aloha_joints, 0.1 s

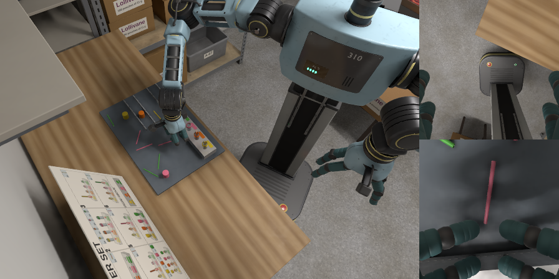R joints -11 79 -17 111 -112 69 -34, 351 -404 26, 0 0 -100, -50 -87 0, 15, tips 19 -15 109, 19 16 109, -19 16 109, -19 -15 109. L joints 102 37 -76 102 -76 109 -22, 434 126 370, 0 0 -100, 0 -100 0, 112, tips 19 66 131, 19 -66 131, -19 -66 131, -19 66 131. Torso joints 783. Base. Camera 830 -38 965, -48 -22 -85, -48 88 4
[1.782, 0.653, -1.324, 1.773, -1.319, 1.898, -0.388, 1.00, 0.019, 0.066, 0.131, 0.019, -0.066, 0.131, -0.019, -0.066, 0.131, -0.019, 0.066, 0.131, -0.192, 1.371, -0.288, 1.946, -1.955, 1.208, -0.594, 0.13, 0.019, -0.015, 0.109, 0.019, 0.016, 0.109, -0.019, 0.016, 0.109, -0.019, -0.015, 0.109, 0.783, 0.000, 0.000, 0.000]

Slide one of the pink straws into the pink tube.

[1.782, 0.653, -1.324, 1.772, -1.319, 1.898, -0.388, 1.00, 0.019, 0.066, 0.131, 0.019, -0.066, 0.131, -0.019, -0.066, 0.131, -0.019, 0.066, 0.131, -0.184, 1.354, -0.297, 1.936, -1.968, 1.212, -0.598, 0.13, 0.019, -0.015, 0.109, 0.019, 0.016, 0.109, -0.019, 0.015, 0.109, -0.019, -0.015, 0.109, 0.783, 0.000, 0.000, 0.000]
